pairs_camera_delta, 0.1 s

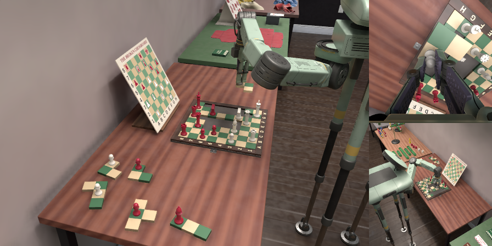R 243 -199 1400, -1 85 53, 29 51 -81, 15. Base. Camera 731, 1 -85 -53

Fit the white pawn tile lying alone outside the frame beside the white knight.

position x=-28 y=+31 z=-49 rotation rx=-0.1 ry=+0.7 rz=+0.7 grip=-15 | base forward=+0 left=+0 turn_left=+0.0
